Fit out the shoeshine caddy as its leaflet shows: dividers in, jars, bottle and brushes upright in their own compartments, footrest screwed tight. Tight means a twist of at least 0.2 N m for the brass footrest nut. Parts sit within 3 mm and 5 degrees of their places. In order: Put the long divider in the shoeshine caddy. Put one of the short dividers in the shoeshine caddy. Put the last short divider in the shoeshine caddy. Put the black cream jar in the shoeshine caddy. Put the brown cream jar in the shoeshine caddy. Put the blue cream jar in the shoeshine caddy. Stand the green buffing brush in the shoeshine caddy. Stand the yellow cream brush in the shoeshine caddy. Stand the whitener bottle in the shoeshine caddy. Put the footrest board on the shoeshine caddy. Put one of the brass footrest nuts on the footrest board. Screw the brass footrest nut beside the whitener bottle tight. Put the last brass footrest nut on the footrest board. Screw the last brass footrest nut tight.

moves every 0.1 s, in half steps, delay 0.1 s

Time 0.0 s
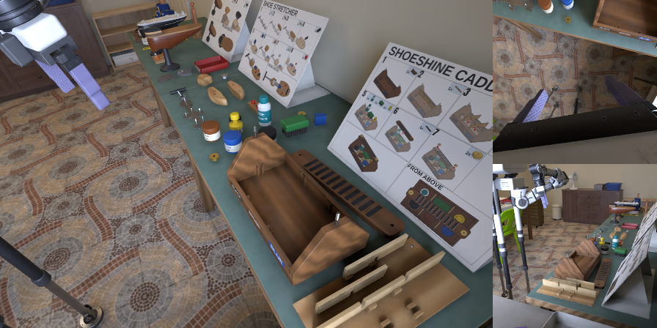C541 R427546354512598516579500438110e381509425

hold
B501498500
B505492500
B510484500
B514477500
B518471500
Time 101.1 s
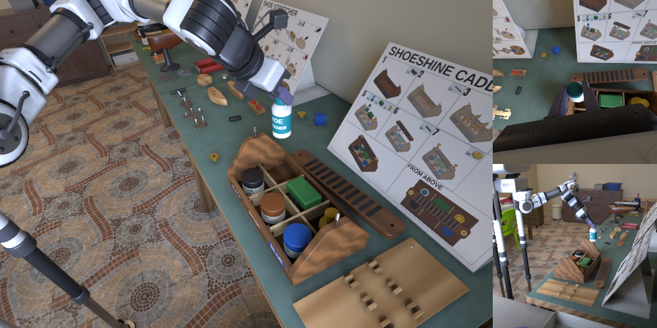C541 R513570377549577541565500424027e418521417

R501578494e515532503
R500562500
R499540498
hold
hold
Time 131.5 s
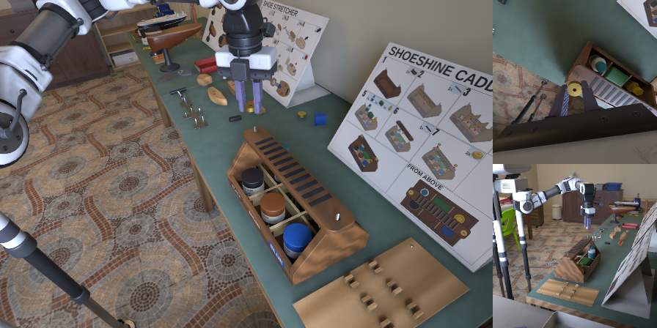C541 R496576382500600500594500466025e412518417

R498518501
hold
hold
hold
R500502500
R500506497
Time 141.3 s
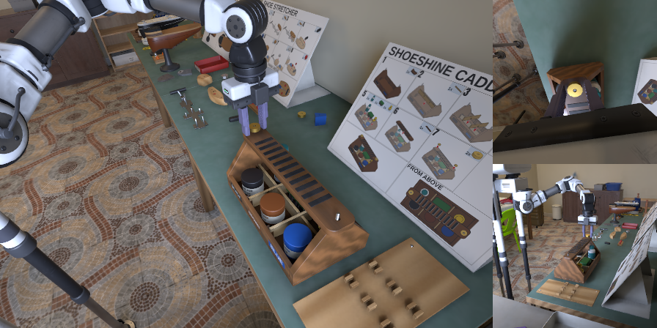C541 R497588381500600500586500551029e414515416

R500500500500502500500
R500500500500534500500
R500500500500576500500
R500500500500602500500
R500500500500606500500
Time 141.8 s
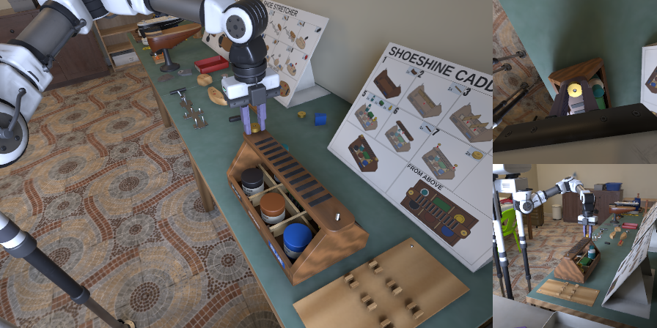C541 R497588381500600500596500526024e414517417

R500500500501606502500
R500500500501608502500e500532510
R500500500501608502500
R500500500500608503500
R500500500500606503500
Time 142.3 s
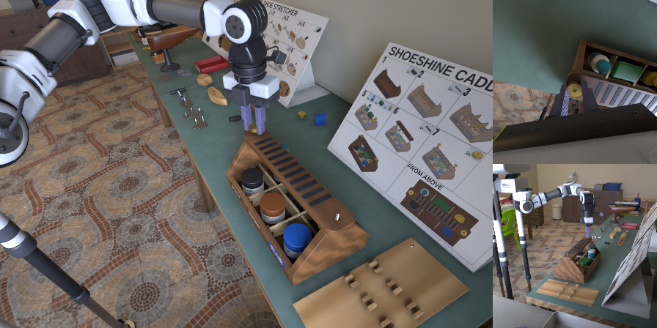C541 R497588381501600501576500435024e414525419

R500500500501606502500
R500500500501608502500
R500500500501608502500
R500500500501608502500
R500500500501606502500
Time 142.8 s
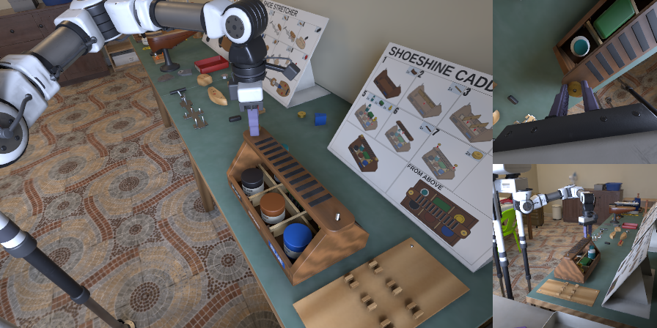C541 R497588381501600500488500401024e414530420

R500500500501606502500
R500500500501608502500e503522503
R500500500501608502500
R500500500501608502500
R500500500501606502500
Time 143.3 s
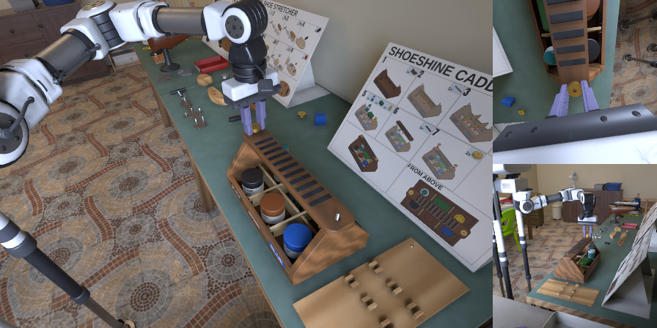C541 R497588381501600500411501454024e414535421

R500500500501606502500
R500500500501608502500
R500500500501608502500
R500500500501606502500
R500502500501606502500e507518499
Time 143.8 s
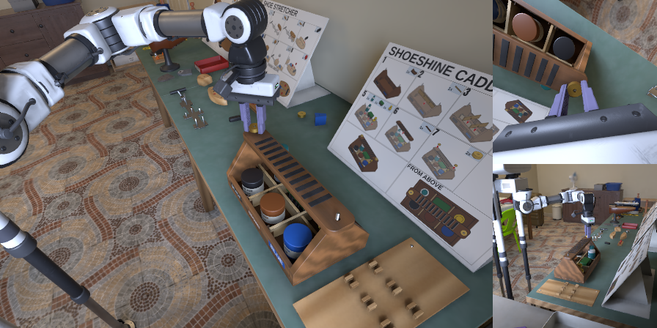C541 R497588381501600500412501548024e415538421

R500502500501608502500
R500502500501608502500
R500502500501608502500
R500502500501604502500
R500502500501572502500
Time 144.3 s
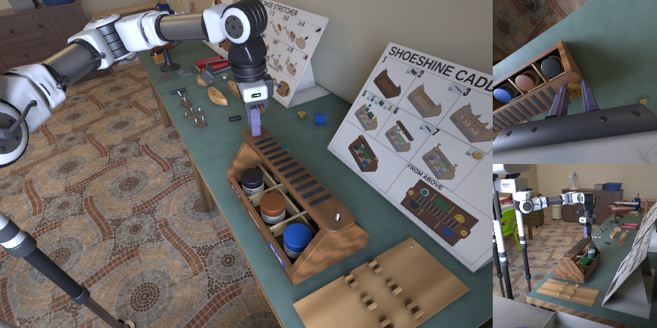C541 R497588381501600500491500600024e415542421

R500502500501530502500
hold
hold
R500502500501500502511
hold
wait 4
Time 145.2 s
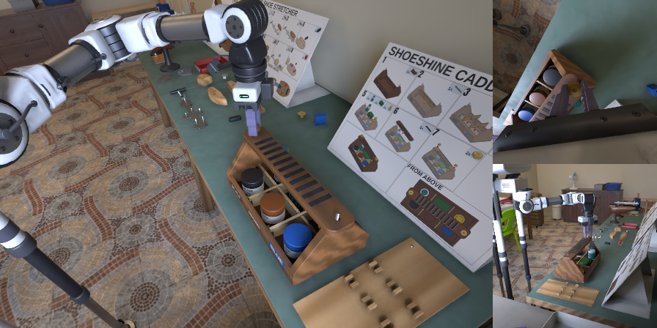C541 R497588381500600500523500597024e415542421

hold
hold
R500498500502484499500
R500498500502444499500
R500500500500408500500
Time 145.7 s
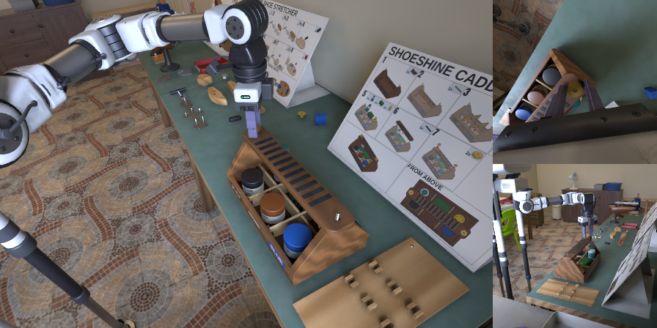C541 R497588381501600500514499599035e416542421

R500500500500394500500
R500500500500394500500e500498500
R500500500499394498500
R500500500499392498500
R500500500500392500500
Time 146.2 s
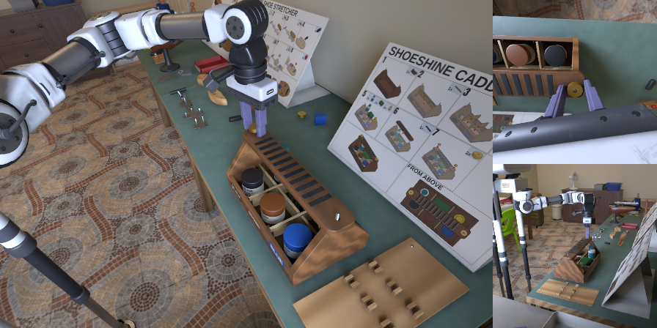C541 R497589381500600500427500569035e415540421

R500500500500392500500
R500500500500392500500
R500500500502392499500
R500500500502392499500
R500500500499394498500
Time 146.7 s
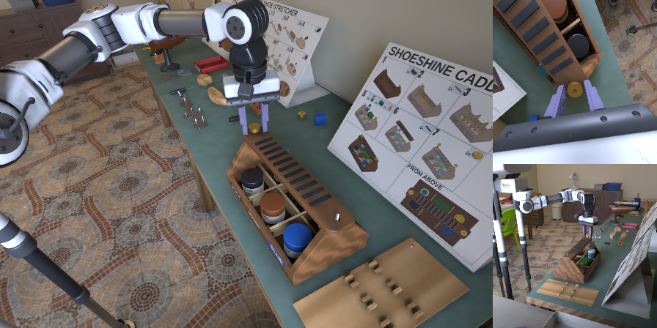C541 R497589381500600501403500477035e415536421

R500500500499394498500
R500500500500392500500
R500500500500392500500
R500500500502392499500
R500500500502392499500
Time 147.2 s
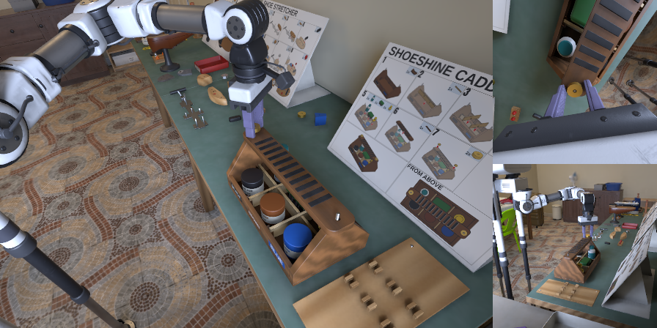C541 R497589381500600500465500406035e415532420

R500498500500394500500e500486497
R500500500499394498500
R501500502500392497500
R498500501502392499500
R500500500500392500500
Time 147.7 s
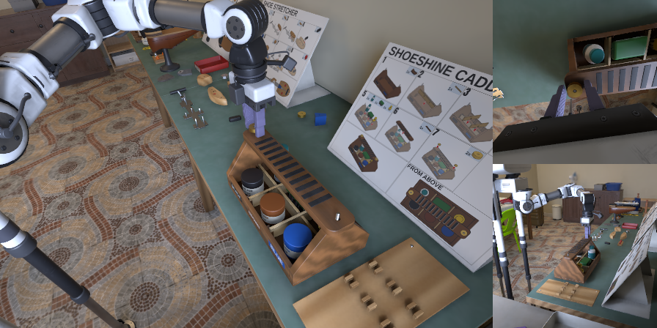C541 R497588382501600501558500419035e414527419

R500500500500392500500
R500500500499392498500
R500500500500394500500
R500500500500394500500
R500498500500392500500e499478493
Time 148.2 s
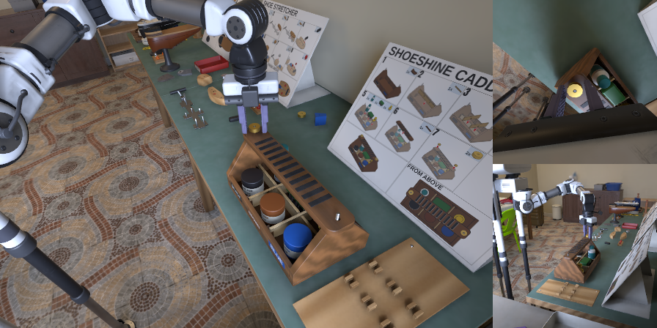C541 R497589381500600500600500503035e414520418

R498500501502408499500
R500500500500450500500
R500500500500484500500
R500500500
hold
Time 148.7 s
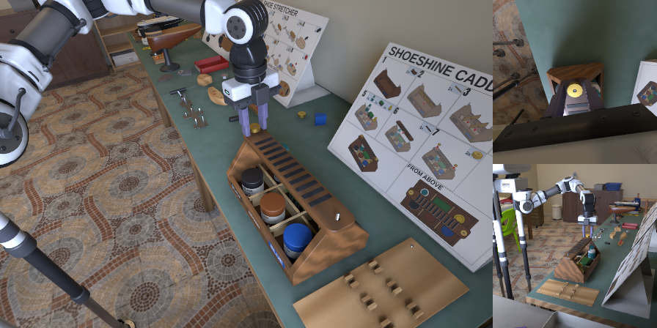C541 R497588382500600500585500553035e414516416

R500500500500502500465
hold
R500500500500500500500
hold
hold
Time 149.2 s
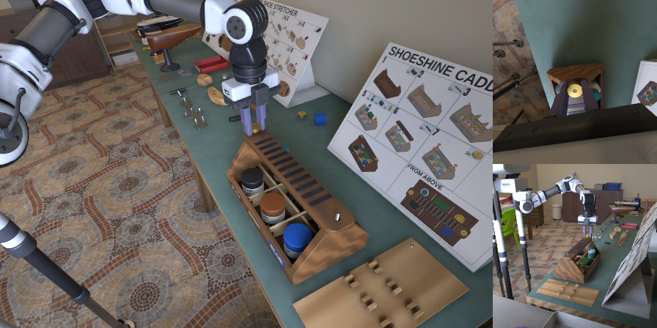C541 R497588382500600500585500552024e414516416

hold
R500500500500516500500
R500500500500556500500
R500500500500592500500
R500500500500606500500
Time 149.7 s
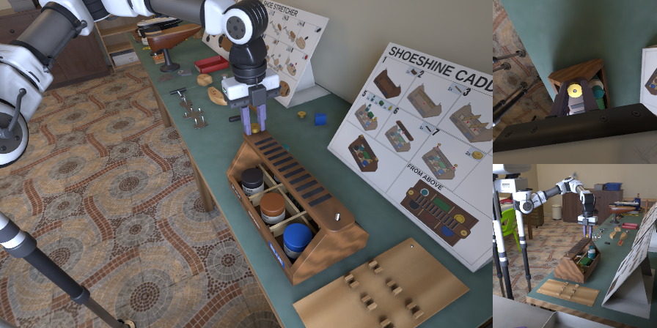C541 R497589382500600501596500528024e414517417

R500500500498608501500
R500500500498606501500
R500500500501606502500
R500500500501608502500e504530507
R500500500500608503500
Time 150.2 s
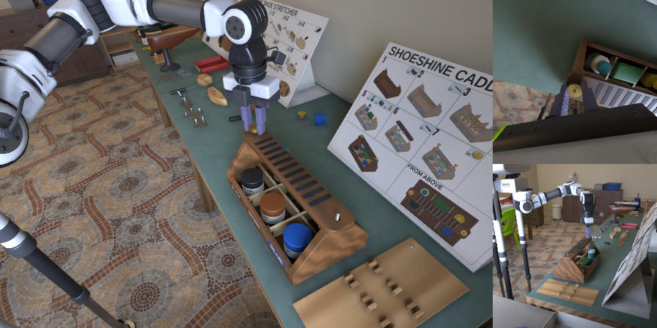C541 R497589382501600501577500436024e414524419

R500500500500608503500
R500500500501608502500
R500500500501608502500
R500500500501608502500
R500500500501608502500
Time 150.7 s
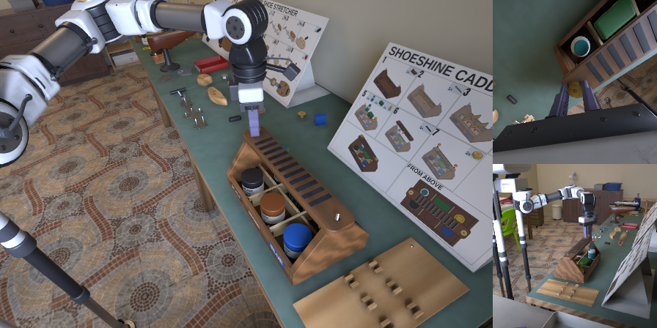C541 R497589381501600500489500401024e414530420

R500500500501608502500
R500500500501606502500e504520502
R500500500501606502500
R500500500501608502500
R500500500501608502500
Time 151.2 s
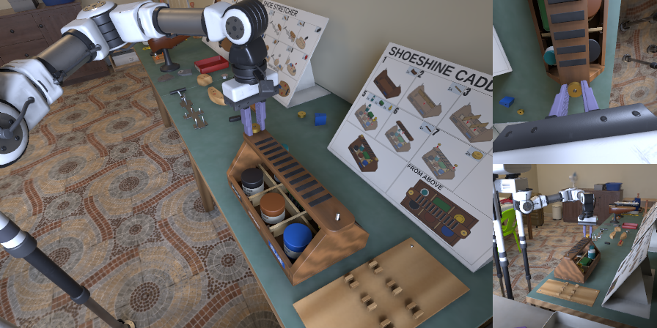C541 R497589381501600500412501453024e415535421

R500500500501608502500
R500500500501608502500
R500500500501608502500
R501500502501608502500
R501500502501608502500e507516499
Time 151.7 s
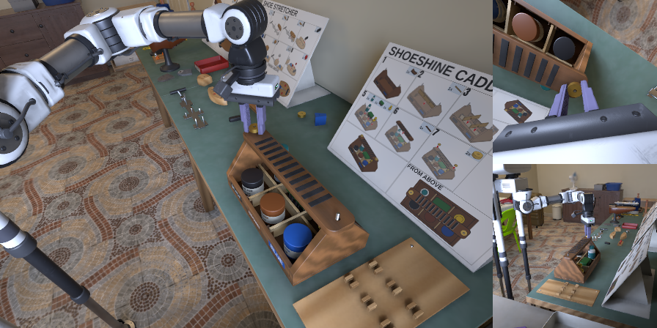C541 R497589381501600500412501548024e415538421

R501500502501608502500
R501500502501608502500
R500500500501606502500
R502500499501606502500
R502500499501592502500
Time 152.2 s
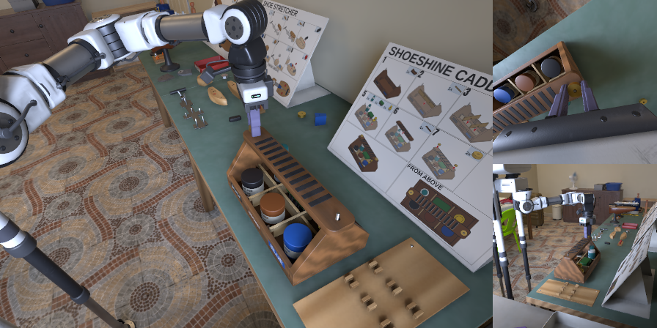C541 R497589381501600500491501600024e415542421

R502500499501552502500
hold
hold
R502500499502500499511
hold
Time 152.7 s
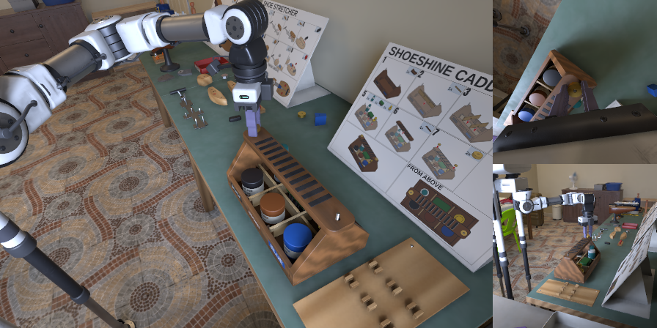C541 R497589382500600500523500597024e415542421

hold
hold
hold
hold
R498502501501496502500
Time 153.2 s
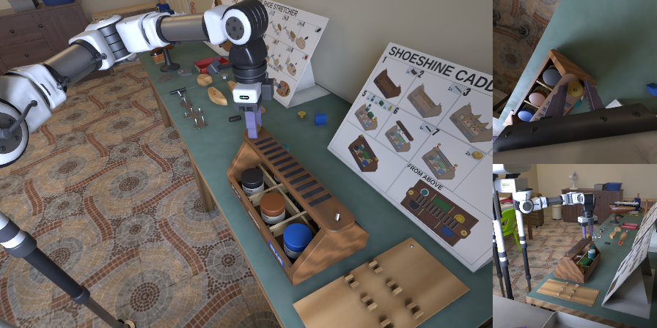C541 R497589381501600500524500597035e416542421

R498502501500464500500
R500500500500424500500
R500498500500400500500e500496500
R500500500500394500500
R500500500499392498500
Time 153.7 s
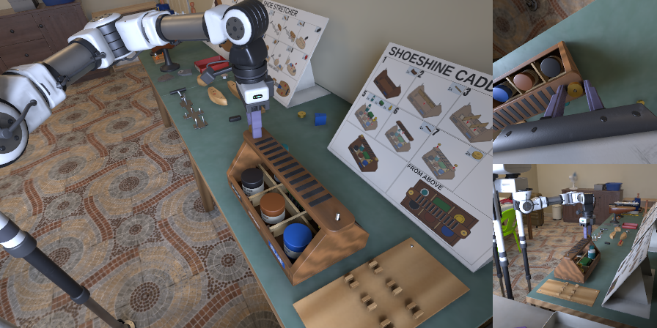C541 R497589381500600501469500595035e416541421

R501500502499392498500
R500500500500392500500
R500500500500392500500
R500500500502392499500
R500500500502392499500
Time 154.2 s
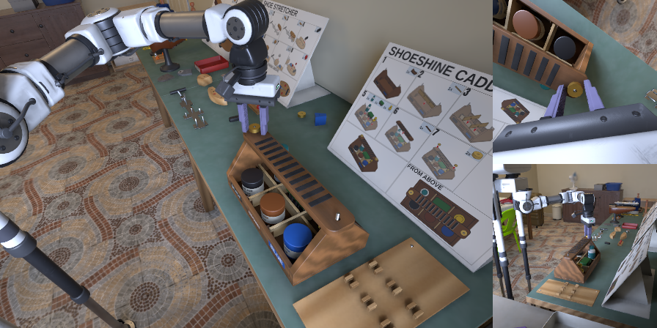C541 R497589381500600500404500526035e415538421

R500500500499392498500
R500500500499394498500
R500500500500394500500
R500500500500392500500e499488498
R500500500500392500500
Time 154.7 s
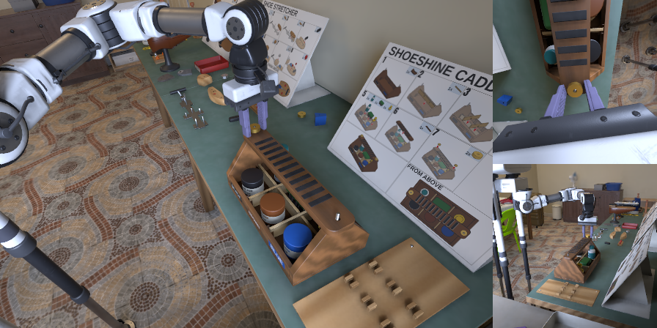C541 R497589381500600500424500435035e415534421

R500500500502392499500
R500498500502392499500
R500500500499392498500
R498500501499394498500
R500500500500394500500e500486497
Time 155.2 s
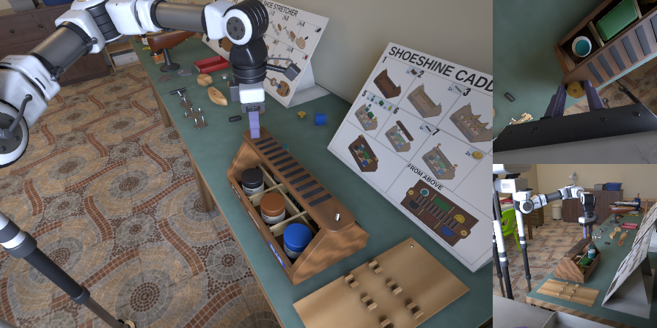C541 R497589381500600500513500401035e414530420

R500500500500392500500
R500500500502392499500
R500500500502392499500
R500500500500392500500
R500500500499394498500
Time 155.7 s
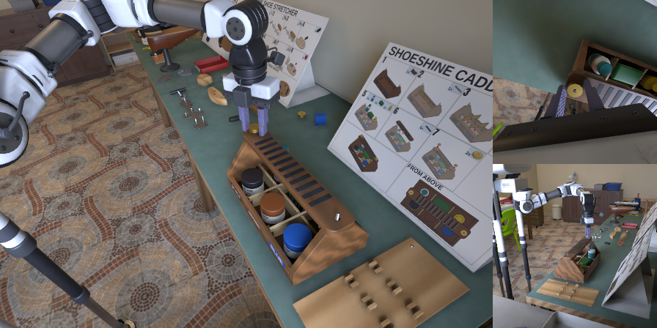C541 R497589381500600501590500456035e414525419

R500500500500394500500
R500498500500392500500
R500498500500394500500e499478493
R500500500502428499500
R500500500500470500500
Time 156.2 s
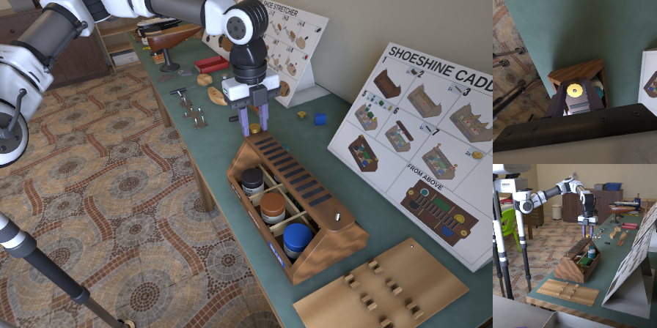C541 R497589381500600500588500547035e414518417

R500500500
R500500500500500500500
hold
R500500500500500500465
hold
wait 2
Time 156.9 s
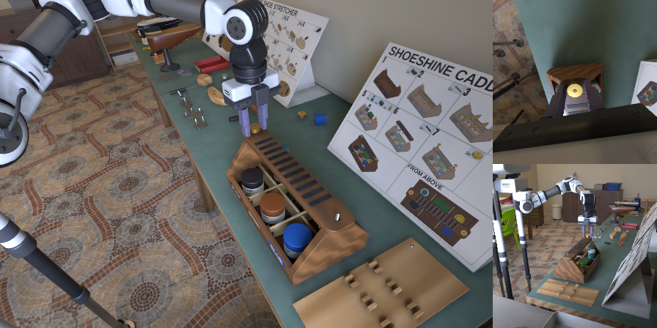C541 R497589381500600500585500553035e414517417

hold
hold
R500500500500504500500
R500500500500536500500
R500500500500576500500
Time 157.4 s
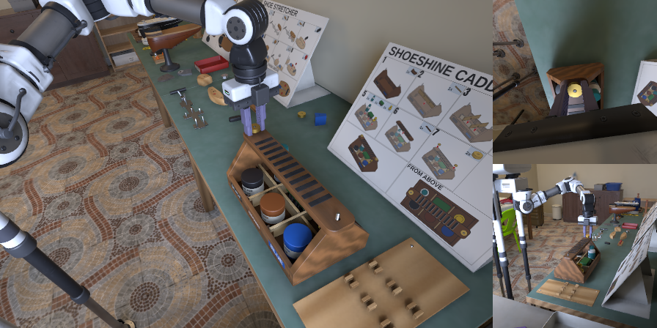C541 R497589381500600500586500552024e414517417

R500500500500600500500
R500500500500608500500
R500500500500608500500
R500500500500608500500
R500500500501608502500e504530507
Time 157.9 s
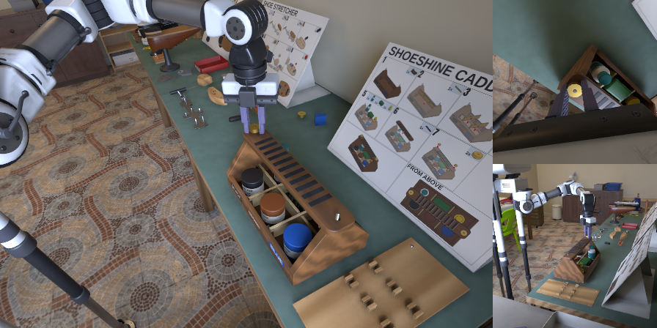C541 R497589381501600500595500470024e414523418

R500500500501608502500
R500500500500608503500
R500500500500608503500
R500500500501606502500
R500500500501606502500
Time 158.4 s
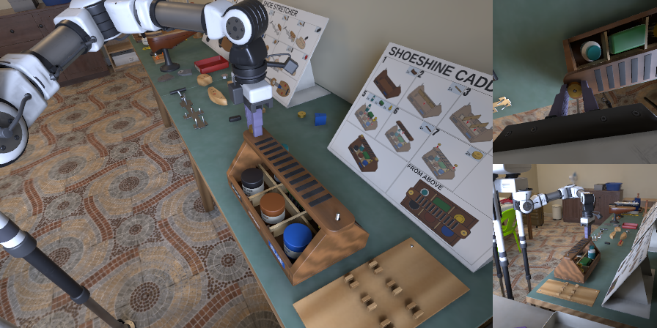C541 R497589381500600500528500404024e414529420

R500500500501608502500
R500502500501608502500
R500502500501608502500
R500502500501608502500e504522502
R500502500501608502500
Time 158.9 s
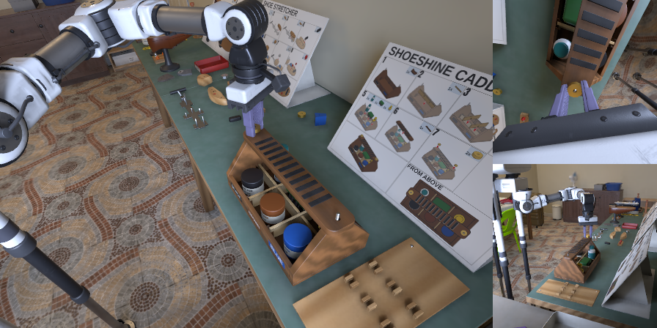C541 R497589381501600500436500423024e414534421

R500502500501608502500
R500502500501608502500
R500502500501608502500
R500502500501608502500
R500502500501608502500
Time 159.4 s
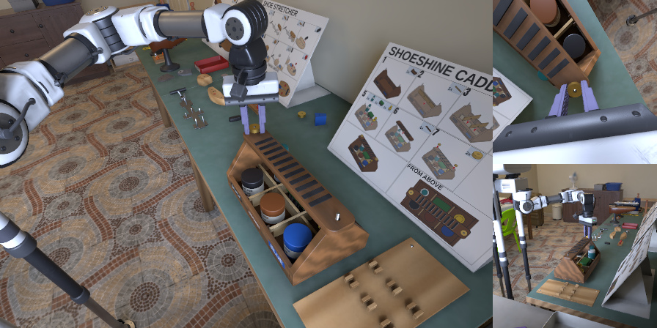C541 R497589381501600500401501511024e415538421

R500502500501606502500
R500502500501606502500e507518499
R500502500501608502500
R500502500501608502500
R500502500501608502500
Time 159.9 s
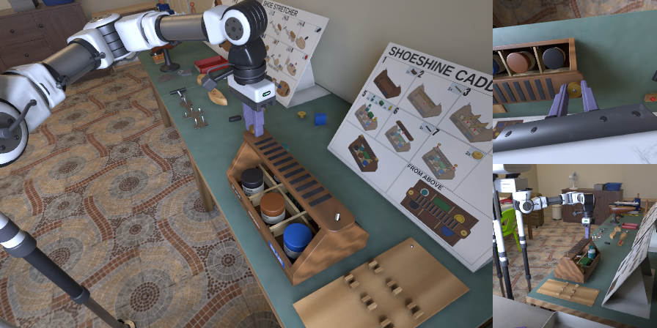C541 R497589381501600500454501589024e415542421

R500502500501606502500
R500502500501572502500
R500502500501530502500
hold
hold
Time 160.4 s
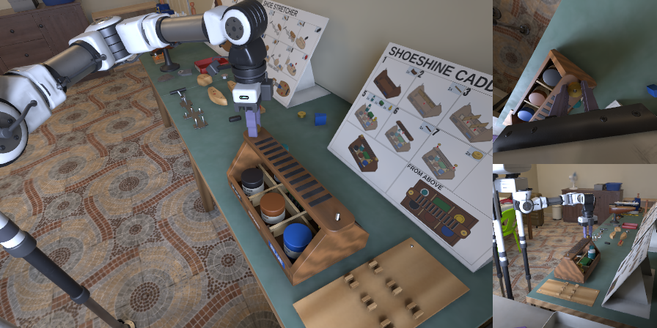C541 R497589382501600499523500597024e415543421

R502502499501500502511
hold
hold
hold
R500502500500496500500
R500502500502464499500
